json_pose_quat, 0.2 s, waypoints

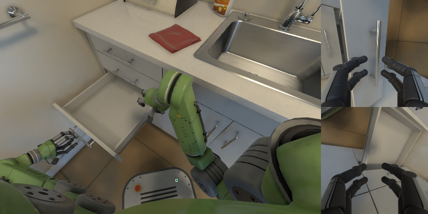R 416 -25 779, 46 24 -85, 38 81 44, 33, tips 18 -25 146, 18 25 147, -18 25 147, -18 -25 147. L 421 416 541, 58 -59 -57, -40 40 -82, 33, tips 18 24 146, 18 -24 147, -18 -24 147, -18 24 146. Camera 100 -11 1236, 54 -10 -84, -17 -98 0
{"right": {"position": [0.416, -0.025, 0.779], "rotation": [0.202, 0.246, 0.931, 0.180], "gripper": 0.033, "thumb": [0.018, -0.025, 0.146], "index": [0.018, 0.025, 0.147], "middle": [-0.018, 0.025, 0.147], "ring": [-0.018, -0.025, 0.147]}, "left": {"position": [0.421, 0.416, 0.541], "rotation": [0.176, -0.336, 0.819, -0.431], "gripper": 0.033, "thumb": [0.018, 0.024, 0.146], "index": [0.018, -0.024, 0.147], "middle": [-0.018, -0.024, 0.147], "ring": [-0.018, 0.024, 0.146]}}

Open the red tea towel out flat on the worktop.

{"right": {"gripper": 0.034, "thumb": [0.018, -0.025, 0.147]}, "left": {"position": [0.413, 0.424, 0.567], "rotation": [0.175, -0.335, 0.819, -0.432], "gripper": 0.032, "thumb": [0.018, 0.025, 0.146], "index": [0.018, -0.025, 0.147], "middle": [-0.018, -0.025, 0.147], "ring": [-0.018, 0.025, 0.146]}}
